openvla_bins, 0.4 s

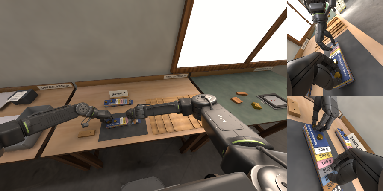R -93 167 681, -2 70 71, -68 -53 50, 14, tips 13 26 105, 18 53 106, 4 53 106, -11 54 102, -23 55 92. L -239 179 647, 0 71 71, -93 27 -27, 9, tips 11 -27 104, 20 -49 105, 5 -50 105, -8 -36 47, -18 -35 43. Base. Camera 626, 0 -71 -70

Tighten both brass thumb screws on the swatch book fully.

128 128 128 128 128 128 57 128 128 128 127 129 128 128 128 128 128 128 128 128 128 128 128 128 128 128 127 127 44 131 144 134 130 118 131 128 120 131 128 128 128 128 128 128 128 128 128
